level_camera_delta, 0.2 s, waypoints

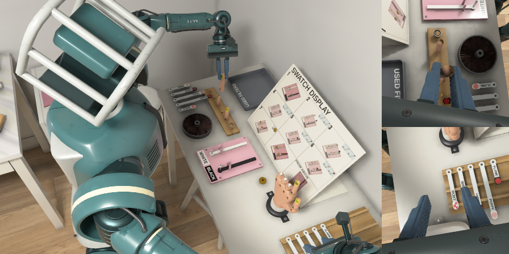R 338 958 368, -19 84 50, 93 0 36, 44. L 123 961 1027, 6 83 -55, -100 1 -9, 15. Base. Camera 1930, 0 78 63, 100 0 0

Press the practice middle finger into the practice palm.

R500500500500500500500 L536469411499499500485 B499500500
